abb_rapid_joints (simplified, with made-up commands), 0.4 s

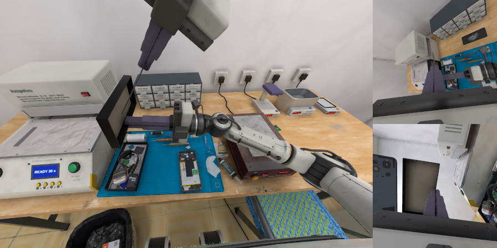R joints 47 31 -62 107 -41 26 11, 409 127 242, 1 99 13, 1 13 -99, 2. L joints 149 -3 -109 87 -68 104 61, 433 54 392, 49 51 -71, -2 -81 -59, 0. Torso joints 267. Base. Head -5 46. Camera 150 -7 488, 69 -6 -72, -9 -100 0
T_ROB_R: MoveAbsJ [47.1,31.0,-62.2,106.6,-40.7,26.4,10.6], v10, fine, tool0;
T_ROB_R: g_MoveTo 1.9;
T_ROB_L: MoveAbsJ [149.4,-2.6,-108.5,86.8,-67.7,103.6,60.9], v10, fine, tool0;
T_ROB_L: g_MoveTo 0.0;
Set_torso [267.2];
Set_base [0.0,0.0,0.0];
Set_head [-4.9,45.8];

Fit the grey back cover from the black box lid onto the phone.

T_ROB_R: MoveAbsJ [62.5,37.5,-76.0,111.0,-46.5,21.5,24.8], v200, fine, tool0;
T_ROB_R: g_MoveTo 5.9;
T_ROB_L: MoveAbsJ [149.4,-2.6,-108.5,86.9,-67.7,103.5,61.0], v10, fine, tool0;
T_ROB_L: g_MoveTo 0.1;
